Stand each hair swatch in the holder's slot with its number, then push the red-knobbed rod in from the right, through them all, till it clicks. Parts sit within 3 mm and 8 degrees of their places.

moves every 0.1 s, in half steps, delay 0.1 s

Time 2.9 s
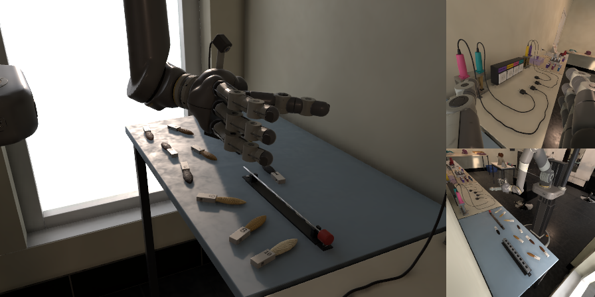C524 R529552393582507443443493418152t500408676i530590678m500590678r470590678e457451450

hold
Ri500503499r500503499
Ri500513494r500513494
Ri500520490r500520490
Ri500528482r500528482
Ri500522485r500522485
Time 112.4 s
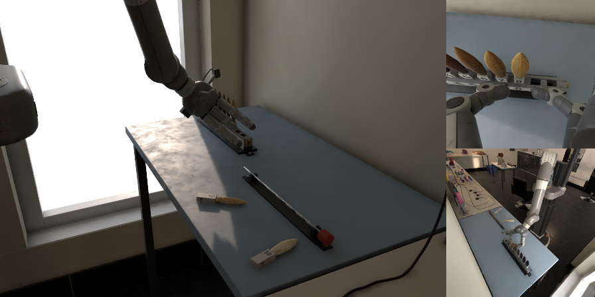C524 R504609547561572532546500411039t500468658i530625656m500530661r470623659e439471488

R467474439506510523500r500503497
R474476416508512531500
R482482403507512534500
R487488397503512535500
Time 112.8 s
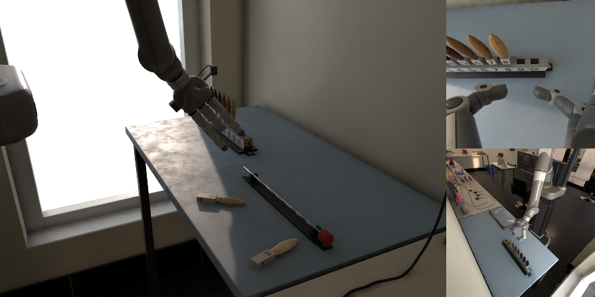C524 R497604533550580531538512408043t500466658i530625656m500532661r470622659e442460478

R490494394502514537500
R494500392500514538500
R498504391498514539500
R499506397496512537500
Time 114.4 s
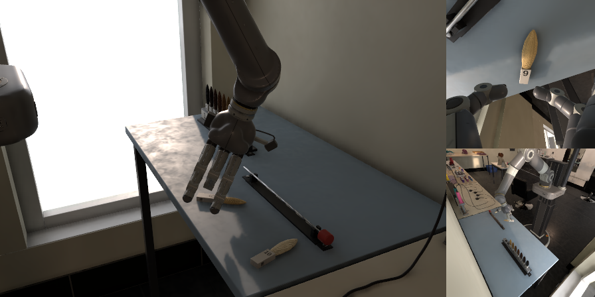C524 R496613462460591506482498402043t500466658i530625656m500532661r470622659e468466453

R504516488485510530500
R502510493491506518500
hold
hold
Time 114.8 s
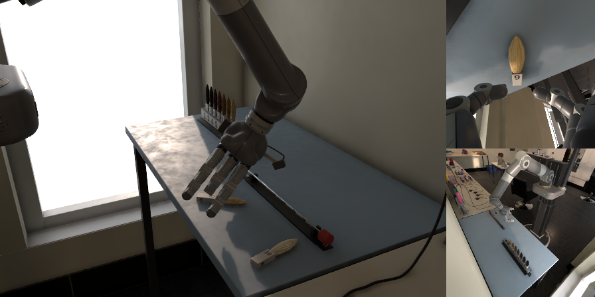C524 R497616460445583501477486404043t500466658i530625656m500532661r470622659e475479455

hold
hold
hold
R501518502500498500500t500506500m500495500r500502498
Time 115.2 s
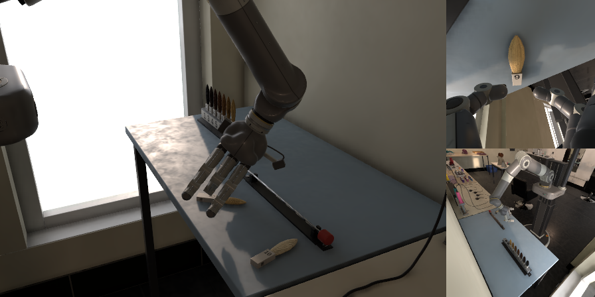C524 R497615460445583501477486404043t500466658i530625656m500532661r470622659e475479455

R502536506t500514500m500487500
R501536504
R502522499t500510500m500487500r500503497
R499510498t500507499m500494499
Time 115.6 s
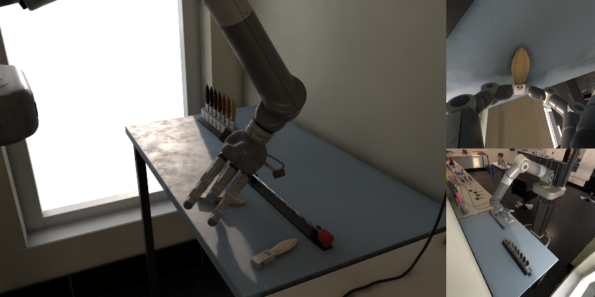C524 R497622460444583501478486404021t500477658i530625656m500521661r470621660e477484456

R499504498t500506499m500494499
Rt500498498i500498502m500495497r500503497
Rt500500497i500493506m500488494r500499500
Rt500503495m500484491r500496503
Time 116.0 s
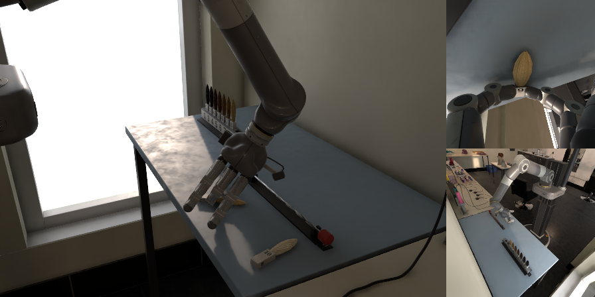C524 R497623460445583501478486404013t500480658i530624657m500516660r470620661e477485456

Rt500502498i500492506m500492496r500493505
Rt500506498i500492506m500491497r500494504
Ri500492506r500497502
Ri500508494r500504497
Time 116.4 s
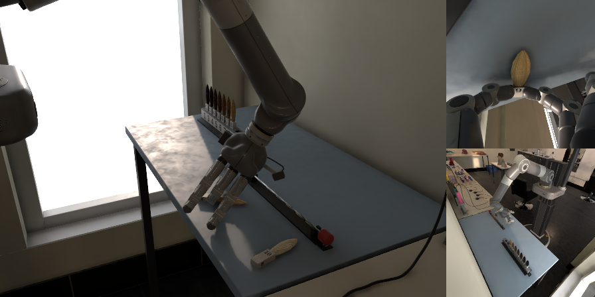C524 R497623460445583501478486404013t500478657i530615665m500514660r470607671e477485456

Ri500509493m500491495r500504497
hold
Ri500505495r500504497
Ri500505495r500504497
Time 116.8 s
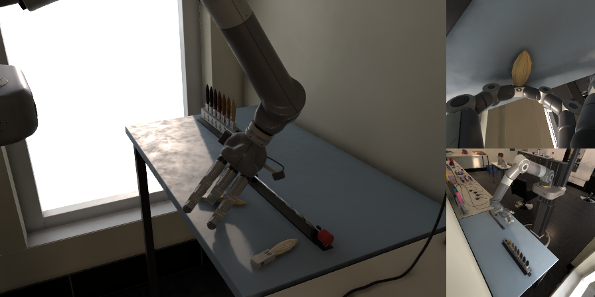C524 R497623460445583501478486404013t500478657i530622660m500514660r470605672e477485456

Rr500504497
hold
hold
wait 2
R500490500
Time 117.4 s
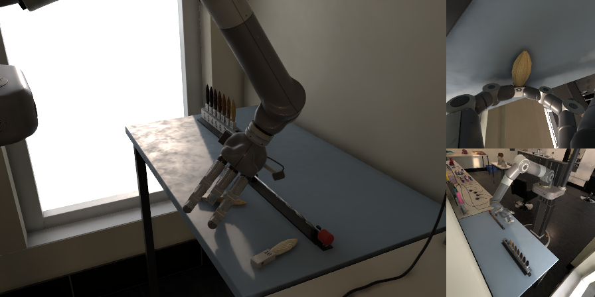C524 R497623460445583501478486404013t500478657i530626655m500514660r470604673e477485456

R500480500499498498500
R498476501502494487500
R496480501504490473500
R495480504506488466500
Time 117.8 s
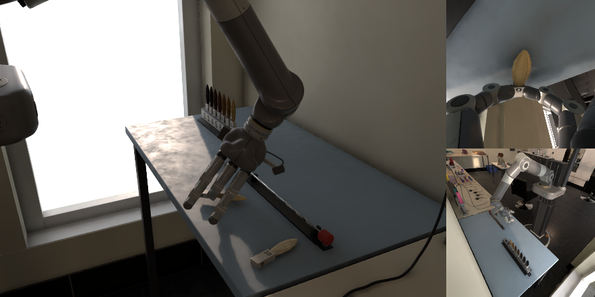C524 R497619460448586500479488403013t500478658i530626655m500514660r470604673e475480457

R496480506505488465500
R496480508505488465500
R495480510505488465500
R496480514505488465500
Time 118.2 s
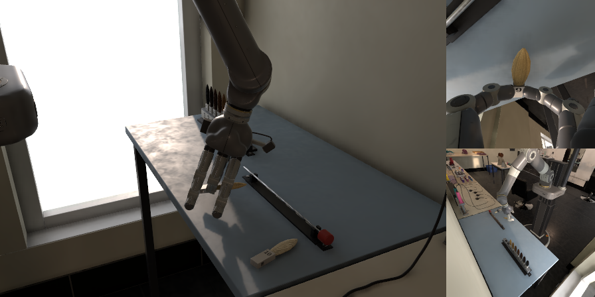C524 R496616461472596501486497401012t500478658i530626655m500514660r470604673e465464457

R497480516505488465500
R499482517506488466500
R500482519504488467500
R502482525505488465500
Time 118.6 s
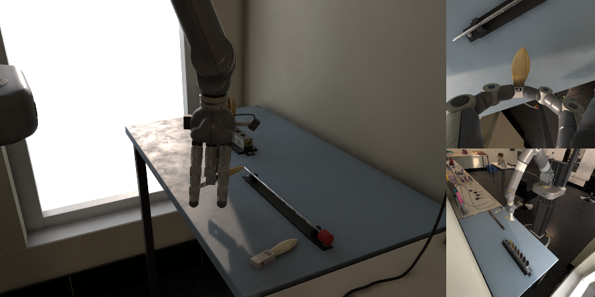C524 R496611465498600504496504400012t500478658i530626655m500514660r470604673e456453455

R501482529505488465500
R504482532505488465500
R509484539507488464500
R512484549508488466500e503500495
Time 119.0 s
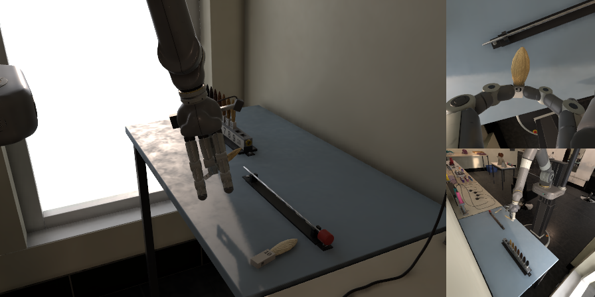C524 R497607471524597509507508401012t500478658i530626655m500514660r470604673e453447451

R513484559506488466500e497506518
R515486571505488465500e497516535
R520488578505488465500e494524551
R521488588505490465500
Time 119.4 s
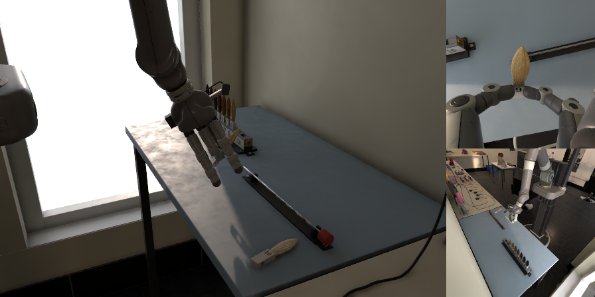C524 R501603484547586517519509402012t500478658i530626655m500514660r470604673e452448453

R521488596504490463500
R520488599503490463500
R518488597503492463500
R513488597502492461500
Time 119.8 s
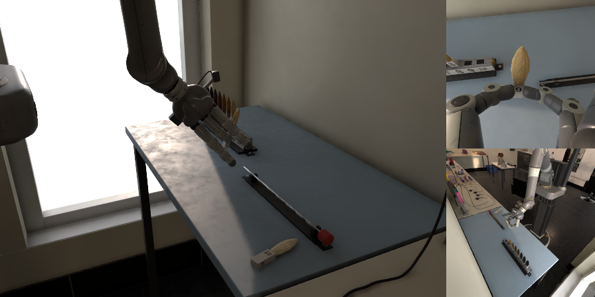C524 R506600505567571524529505404012t500478658i530626655m500514660r470604673e448455468

R509490592500492462500
R509492583498494463500
R508494575498494463500
R504494568500492462500
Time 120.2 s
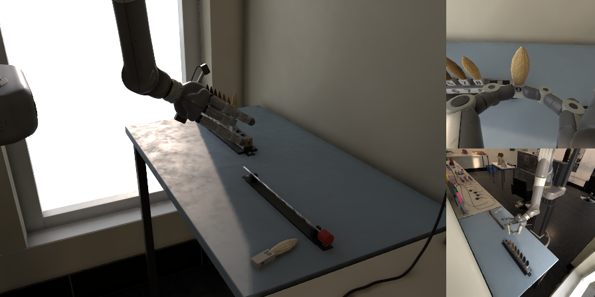C524 R509597525582550528535496406012t500478658i530626655m500514660r470604673e442467484

R501496561498492463500
R505502553498494475500
R506508544500498487500
R506504525
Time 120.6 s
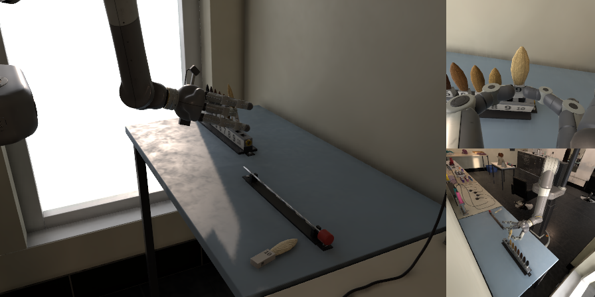C524 R509596539590529532538486408012t500478658i530626655m500514660r470604673e436480495

hold
R500500500
hold
hold
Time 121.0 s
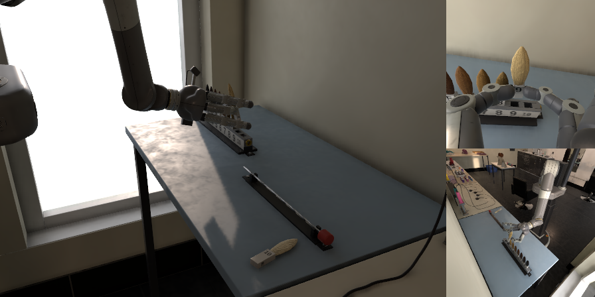C524 R510596542591527532537485408012t500478658i530626655m500514660r470604673e435482496

hold
R499522498504498492500
R499542498506498487500
R498540501503498491500
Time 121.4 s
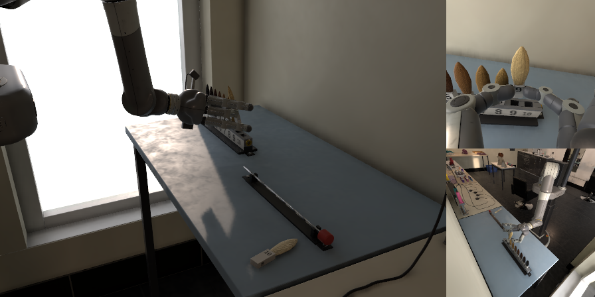C524 R510600542591523534537486408012t500478658i530626655m500514660r470604673e435485498

R498524501
R501514497
R501510497
R498506501
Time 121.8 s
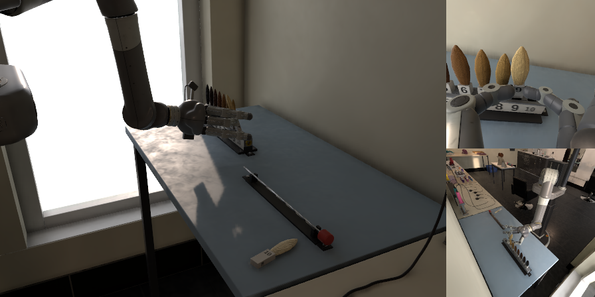C524 R510605542592520534538485408012t500478658i530626655m500514660r470604673e435494500

R494502502
R496500501501500504500
R500500500502500512500
R504498501503500522500
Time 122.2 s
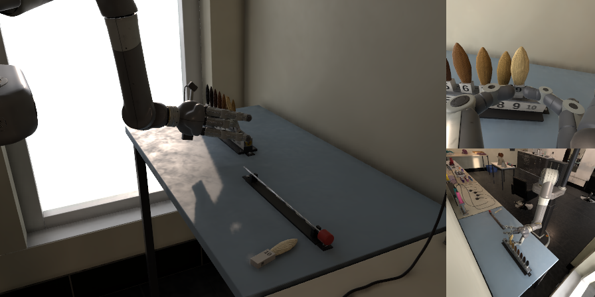C524 R509605542591522534538487408012t500478658i530626655m500514660r470604673e435494500

R508498499501500529500
R510498499501500534500
R510500499500500532500
R508504499498498526500
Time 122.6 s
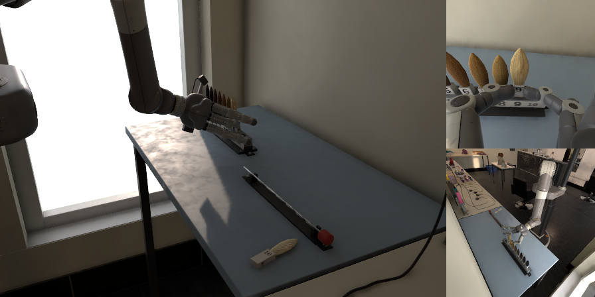C524 R511606542585541534539496408012t500478658i530626655m500514660r470604673e440484494

R504508499494498521500
R501510497491498524500
R501508497489498529500
R503508497488498534500
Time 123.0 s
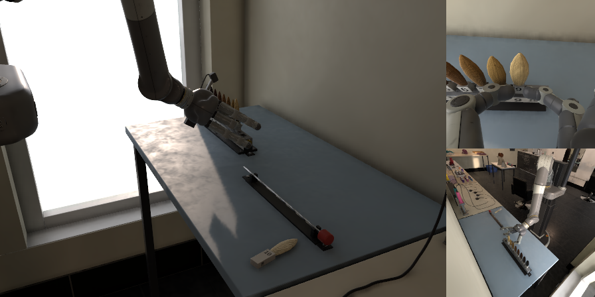C524 R512608542575557533541499409012t500478658i530626655m500514660r470604673e444477488

R502506499489496531500
R500504500492498520500
hold
hold
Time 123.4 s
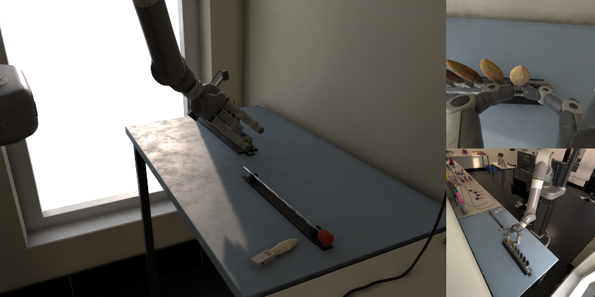C524 R512610542563572529542500409012t500478658i530626655m500514660r470604673e446471484

hold
Rt500503499m500495498r500502499
R498502501t500501500m500499500r500501500
Rt500498500m500502500
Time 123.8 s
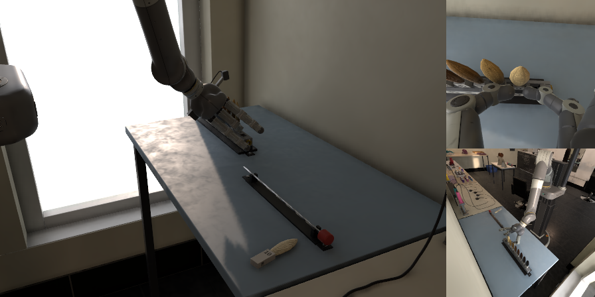C524 R512610542563572529542500409012t500478658i530626655m500514660r470604673e446471484

Rt500497500m500503500
Rt500495500m500505500r500499501
Rm500506500r500501499
Rt500497500m500505500r500502499
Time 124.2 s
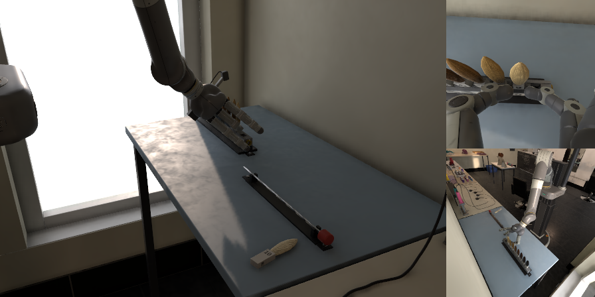C524 R512610542563572529542500409019t500475658i530626655m500517660r470604673e446471484

Rt500498500
Rt500498500r500501500
Rt500498500r500501500
Rt500498500
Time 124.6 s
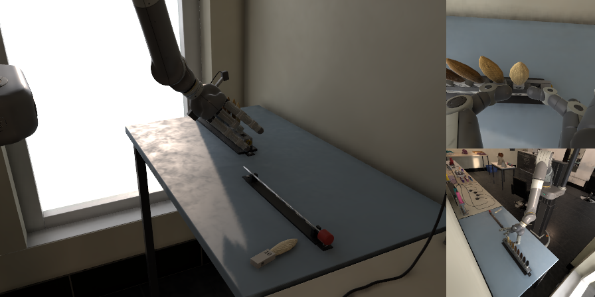C524 R512610542563572529542500409025t500473658i530626655m500521660r470606672e446471484

hold
R499500498t500494501i500499501m500505500r500505497
R492498496t500487502m500511500r500508495
R485496494t500486502r500514490
R475494494t500486502i500499501r500511491
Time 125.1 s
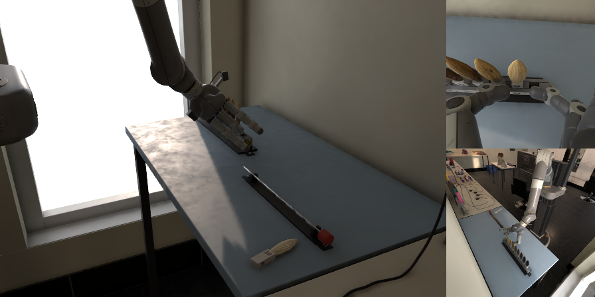C524 R511610541563572529542500409037t500467658i530626656m500527660r470612668e446471484

R471488482501500502500t500500499r500509492
R472478454507500508500t500505499r500508493
R479470423511500515500r500509492
R492470406509498520500
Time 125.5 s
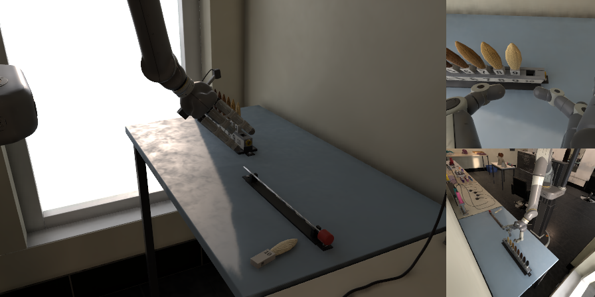C524 R504606534560573531542504409046t500463658i530625656m500532660r470619662e446466480

R501478401503496522500t500502500r500505496
R509484400499494523500r500504496
R513488399495494523500r500502498
R516490398491494522500
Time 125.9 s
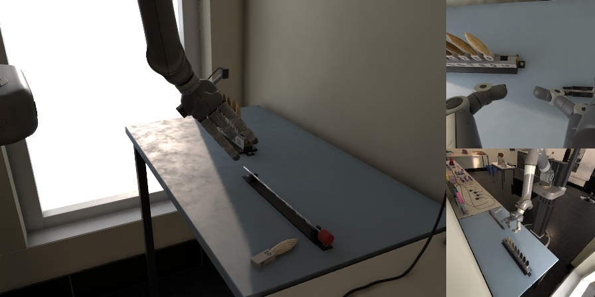C524 R505602512547581534543513411043t500466658i530625656m500532660r470624657e455454459

R517494399489492523500
R519498399485492526500
R521500398483494525500
R521500398481494525500
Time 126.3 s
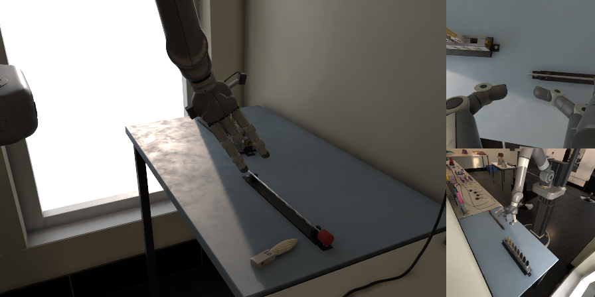C524 R508601490531591528546512412043t500466658i530625656m500532660r470625657e459448442

R520502401479492526500
R522506400477492527500
R524508401477494525500
R522508402475494525500
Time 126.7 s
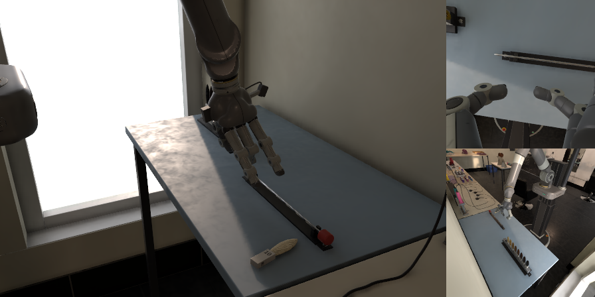C524 R512602468512598514549507413043t500466658i530625656m500532660r470625657e460447438

R520510403473492526500
R523514404473492526500e531538511
R523516406472494524500
R523518404472494524500
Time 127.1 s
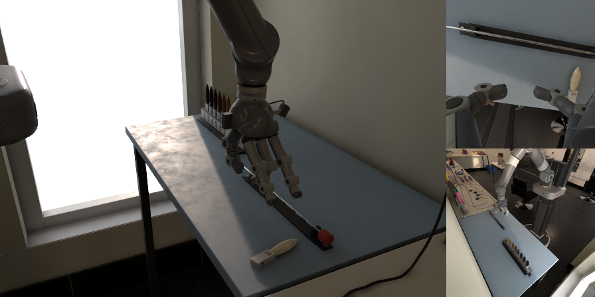C524 R516604446493600495553500415043t500466658i530625656m500532660r470625657e465453439

R521520405472492524500
R523522404473492521500
R523524406473494521500
R519526411475494519500
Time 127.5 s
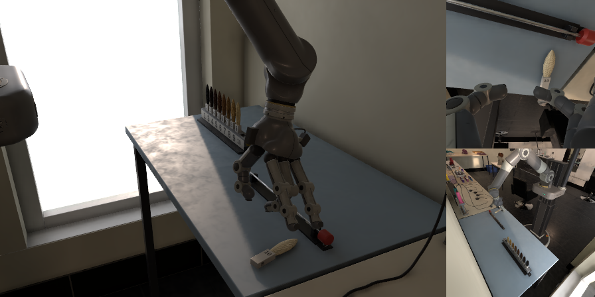C524 R521609425477594475558493419043t500466658i530625656m500532660r470625657e473465441

R516528423478494516500
R511526439479494513500
R507524458482494510500
R504514480489496506500
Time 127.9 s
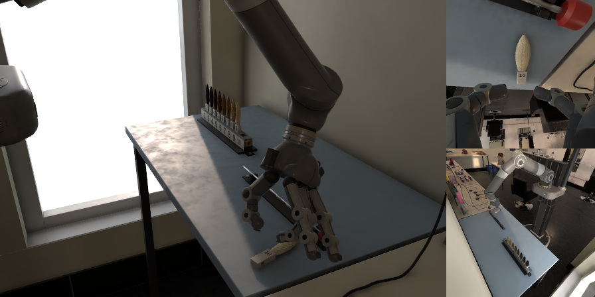C524 R524614409467586460562487423043t500466658i530625656m500532660r470625657e481480443

hold
hold
R499520503t500505500m500495500
R499538504500502500500t500513500m500488500
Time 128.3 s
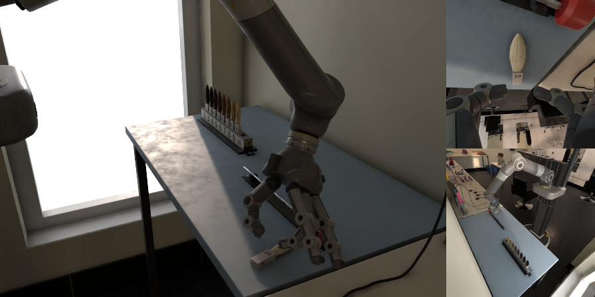C524 R525616407467584457563486424043t500466658i530625656m500532660r470625657e482484444

R501534502m500488500
R502522499t500511500m500487500
R499512498t500508500m500494500
Rt500506500m500494500
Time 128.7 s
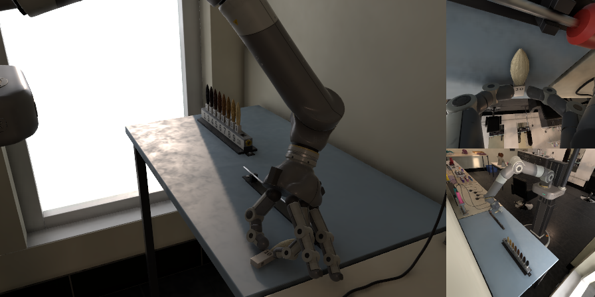C524 R524623407466584457563486423017t500478658i530625656m500518661r470625657e484490444

Rt500496499i500499501m500497498
Rt500497497i500496504m500493496r500496504
Ri500494505m500493496r500493506
Rt500503498i500493506m500493498r500493506
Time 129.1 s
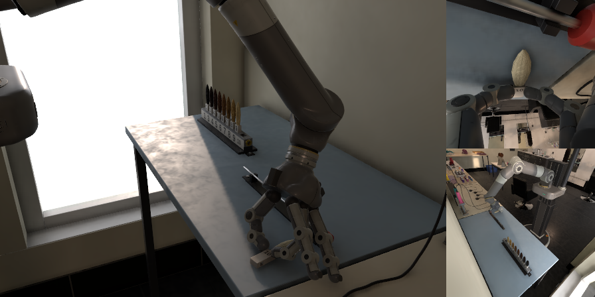C524 R525623407466584457563486423014t500477657i530623658m500514659r470623658e484490444

Rt500505499i500492506r500494505
Ri500492506m500494498r500492506
Rt500506498i500492506m500493497r500492506
Ri500492505m500492497r500492506
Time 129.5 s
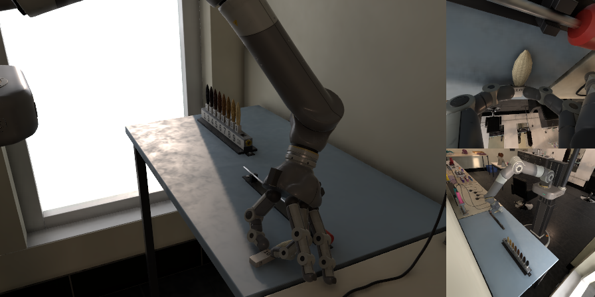C524 R525623407466584457563486423013t500478658i530614665m500514660r470614666e484490444

Rt500505498i500492505r500493505
Ri500492505m500493497r500495503
Ri500492505r500499501
R500502500i500492505m500492496r500499500
Rt500506498i500492504r500498501
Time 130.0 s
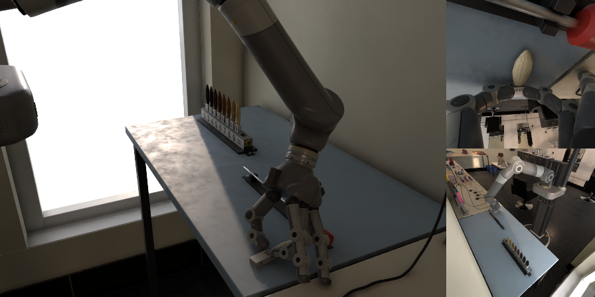C524 R525622407466584457563486423013t500478658i530606671m500514661r470607671e484490444

Ri500507495m500491495r500504497
Rt500506497i500510493r500510493
hold
Ri500510493r500510493
Ri500509493r500509493
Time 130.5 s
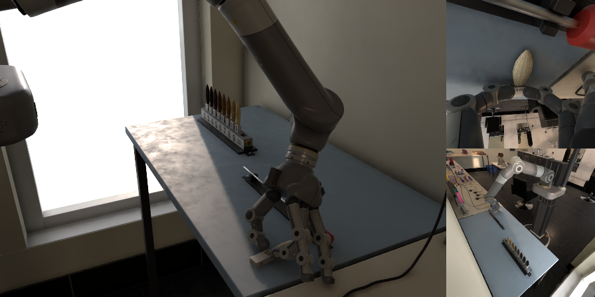C524 R525622407466584457563486423012t500478658i530613666m500514661r470613666e484490444

Rr500508494
Ri500505496
Rr500504497
hold
